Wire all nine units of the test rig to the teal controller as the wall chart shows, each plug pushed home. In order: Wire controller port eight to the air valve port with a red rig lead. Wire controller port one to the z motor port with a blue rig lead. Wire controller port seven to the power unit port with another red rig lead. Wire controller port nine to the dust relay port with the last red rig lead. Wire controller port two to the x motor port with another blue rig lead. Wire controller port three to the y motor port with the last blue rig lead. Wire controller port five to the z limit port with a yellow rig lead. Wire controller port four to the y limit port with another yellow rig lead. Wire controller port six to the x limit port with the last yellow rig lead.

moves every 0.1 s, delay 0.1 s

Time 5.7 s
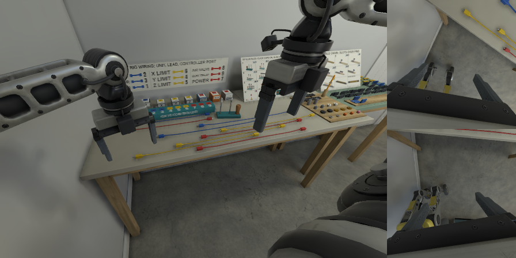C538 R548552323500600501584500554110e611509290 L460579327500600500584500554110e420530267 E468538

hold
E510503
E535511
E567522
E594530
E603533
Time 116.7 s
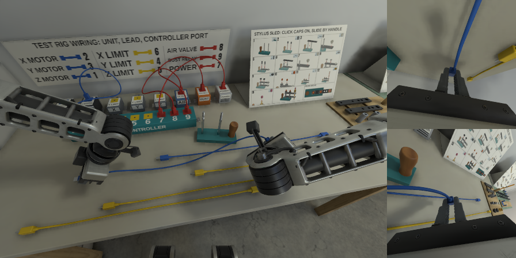C548 R560597325541552575565426517013e603539292 L423602297436576486526504403014e397521287 E500548

R454462502492485507500e491471509 L482453496512490491500
R447462501491483508500 L478455500514488489500
R442469501490481509500 L475463507515487488500
R437478501489479510500 L473471516516486487500
R433489501488478511500e480491511 L471481527518485486500
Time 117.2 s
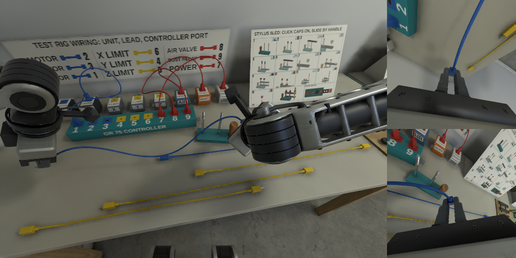C548 R535579326513567573565438545013e598528296 L414581297453588495545519412014e380517263 E500548

R430496500488477511500e478496512 L471487536519485485500
R431498499488477511500e478501511 L471488542519486486500
R435496499488479511500e479503510 L472485547518486487500
R441490500489481510500 L475480553517487487500e501495502
R446488499490482509500 L477477556516488488500e503488510
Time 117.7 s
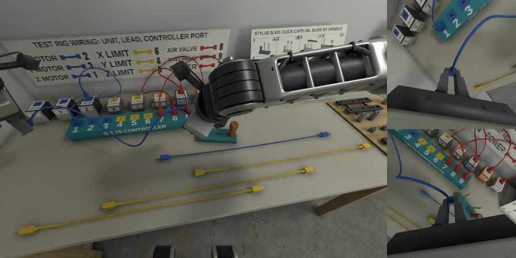C548 R499575325472580553548464580013e586526302 L398571317477596517573528437014e373524246 E500548

R452488499492484508500 L479476554514490490500e505488516
R460489499493486507500 L482478549512491491500e506489517
R471491500494490505500 L488483537509494494500e506490515
R481494500496494504500 L493489524506496496500e504493509
R491498500 L497495512
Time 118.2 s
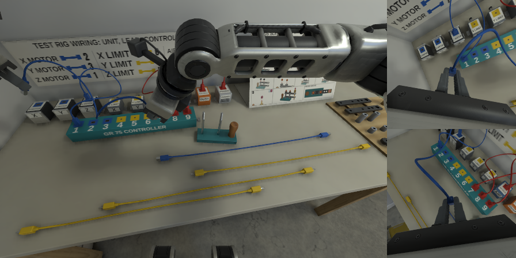C548 R475569324450581529526483595013e574527306 L387561343490593536587526458014e376519253 E500548

hold
R500500500500500500500 L500500501501500500500
hold
hold
hold
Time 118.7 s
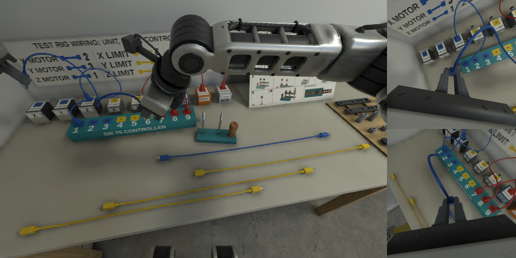C548 R472569324447581526524485596013e573527306 L386559346491592539588526461014e376518255 E500548

B497500504
B487500517
L500500499 B473499534
R499499498 L498499496 B460498550
R499499498 B453498558
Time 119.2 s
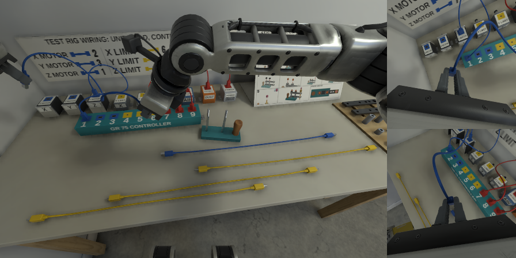C548 R472569324447581526524485596013e573527305 L386560346491592538588525461014e376518254 E500548

B453498559
B459498552
B470498539
B484499521
L502501503 B500500505
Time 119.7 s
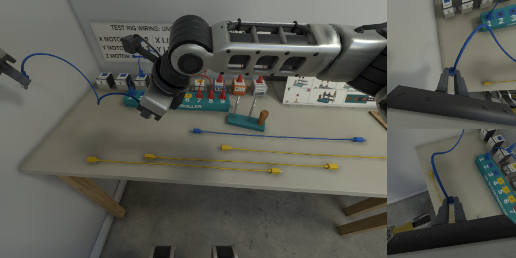C548 R472568325448581527525484596013e573527307 L386559346491592539588525461014e376518255 E500548

R501501502 B516500495
B531500491
B543500490
B551500488
B557499486
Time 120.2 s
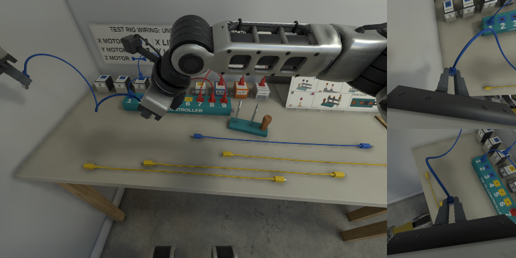C548 R472569325448581527525484596013e573527306 L386559346491592539588526461014e376518255 E500548

B559499486
B558499486
R500500500 B552499487
B544500489
B532500492
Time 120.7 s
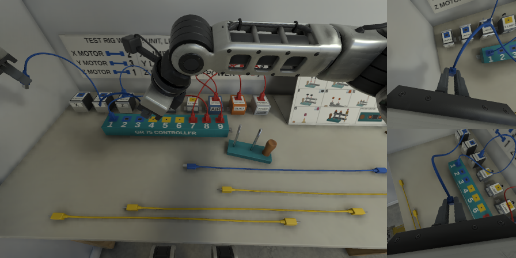C548 R472569324448581526524485596013e573527306 L386560346491592538588525461014e376518254 E500548

B519500496
hold
hold
hold
hold
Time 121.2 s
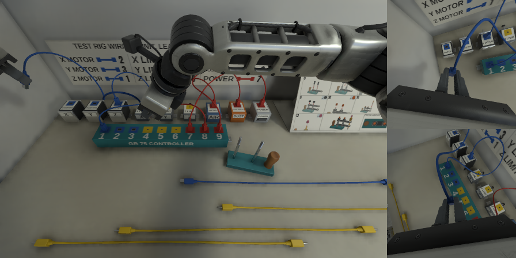C548 R472569325448581527525485596013e573527306 L386559346491592539588525461014e376518255 E500548

hold
hold
hold
hold
hold
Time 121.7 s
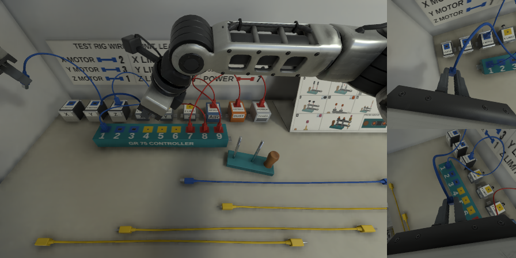C548 R472569324448581527525484596013e573527306 L386559346491592539588525461014e376518254 E500548

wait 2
R493500503499499501500 L499505505502498498500
R485500507498497501500 L497511512505496496500
R474500513498495502500 L494518521509493493500
R465499518497493504500 L492524528512491490500
R457499521495491505500 L490530535515488488500
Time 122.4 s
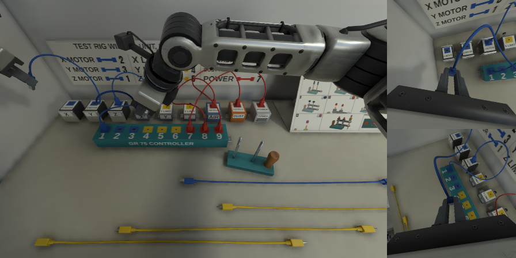C548 R466569328445581522521487597013e567529307 L385564351494589545592523468014e376520255 E500548

R453499524495490505500 L489533539517487487500
R454504523495491505500 L489532537517487487500
R459511521496492505500 L490528533516488488500
R469523516497494504500 L492523525512491491500
R478534511498496503500 L495519518508494494500e505507511
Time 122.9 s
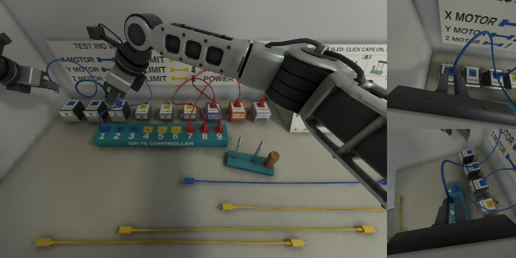C548 R442570339436577504504498600013e542537306 L379580370500574567600506494014e378526262 E500548

R488542506 L497516510505497497500e504504509
R496545502 L499515503e502504505
R500539501 L500514500e502503505
R500530500 L501515500e502503504
R500519500 L500512501
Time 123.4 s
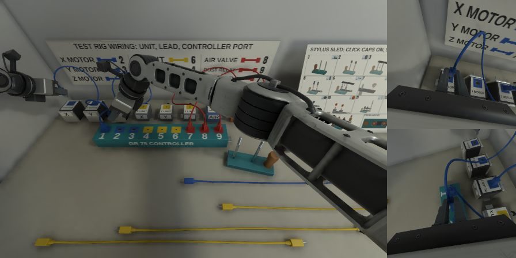C548 R436591342434575500500500600013e531548301 L378590375500568573600500500014e380529266 E500548

R500511500 L499509500
L500504500
hold
hold
hold
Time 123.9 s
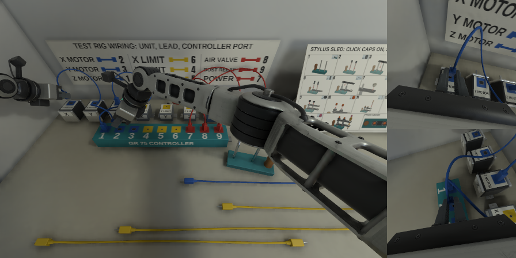C548 R436597342434575500500500600013e530551300 L378594375500568573600501500014e380530267 E500548

hold
hold
R501501501 L500502499500500499500
R502503502500499499500 L500504499
R502505501 L500505499
R501505500500500499500 L500506499
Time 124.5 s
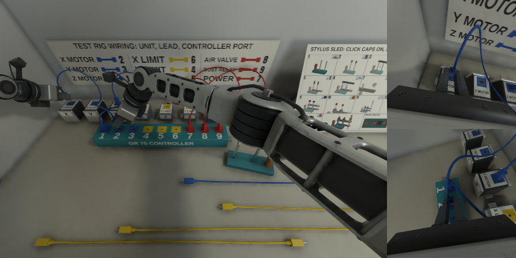C548 R437598343435576500499500600013e530551300 L378595375500568573600500500014e380530267 E500548

R500506500 L500506499
R500506500 L500505500
R500506500 L500505501
R500506500 L500507500
R500507500 L500508500
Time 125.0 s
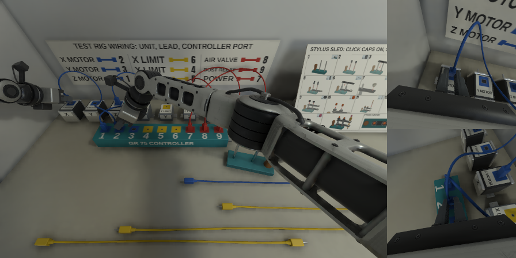C548 R437601343435576500500500600013e529552299 L377597375500568573600500500014e381532268 E500548

R500509500 L501509500
R500509500 L501509500
R500511500 L501511500
R500512500 L500513500498500499500
R500514500 L501515500
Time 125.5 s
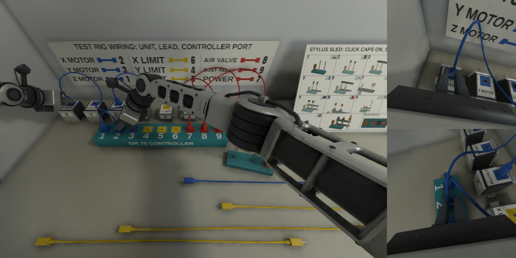C548 R436602343434575500500499600013e528553299 L377599375500567574600500500014e381533269 E500548

R500514500 L501517500
R499502501500500500500 L499500501499500500500
R500502501499500499500 L500500500
hold
hold
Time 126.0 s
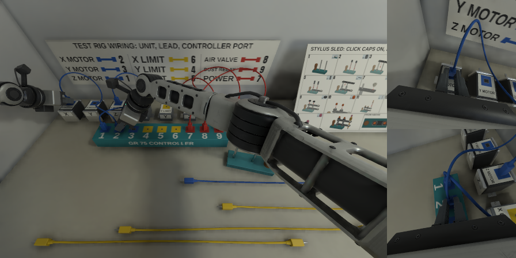C548 R437603343435576500499500600013e529553299 L378599374500568573600499500014e381533268 E500548

hold
hold
R500502500 L501501499499500500500
R500503500500500499513 L501502499499500500512
hold
hold
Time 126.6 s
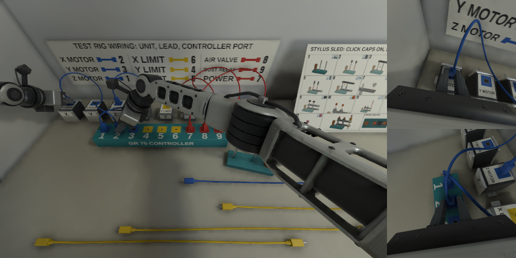C548 R437603343435576500499500600026e528553298 L378600375500568573600500500014e381533269 E500548

hold
hold
hold
hold
hold
R504496500 L499495496
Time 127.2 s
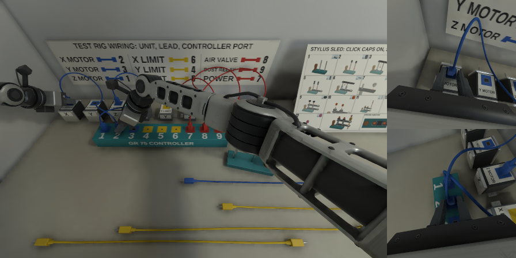C548 R437603343435576500499500600026e528553298 L378600374500569573600499500026e381533269 E500548

R508490500 L499489491
R511479499 L500479485
R513469497 L501469482
R513458494 L502458480499501501500
R512451491e525476511 L506453479498502501500
